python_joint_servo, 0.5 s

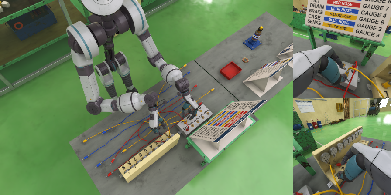R joints 30 16 -42 111 -20 -97 114, 670 -53 124, 54 25 -80, 42 -91 0, 13, tips 21 34 153, 23 82 155, 8 54 93. L joints 19 15 -9 110 13 -69 60, 699 167 106, 28 -53 -80, -85 -53 5, 14, tips 21 -34 153, 23 -82 154, 9 -54 93. Torso joints 562. Base. Camera 1021 -468 1580, -38 30 -88, 62 78 0
right.servo_j([0.531, 0.275, -0.734, 1.936, -0.348, -1.687, 1.989])
right.gripper.move(0.013)
right.move_thumb(0.021, 0.034, 0.153)
right.move_index(0.023, 0.082, 0.155)
right.move_middle(0.008, 0.054, 0.093)
left.servo_j([0.331, 0.257, -0.149, 1.914, 0.228, -1.212, 1.041])
left.gripper.move(0.014)
left.move_thumb(0.021, -0.034, 0.153)
left.move_index(0.023, -0.082, 0.154)
left.move_middle(0.009, -0.054, 0.093)
torso.move(0.562)
base.move(0.000, 0.000, 0.000)

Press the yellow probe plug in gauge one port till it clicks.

right.servo_j([0.552, 0.253, -0.771, 1.822, -0.410, -1.584, 2.053])
right.move_index(0.023, 0.083, 0.155)
left.servo_j([0.330, 0.257, -0.149, 1.915, 0.227, -1.212, 1.041])
left.move_thumb(0.022, -0.033, 0.153)
left.move_index(0.023, -0.082, 0.155)
left.move_middle(0.009, -0.054, 0.092)
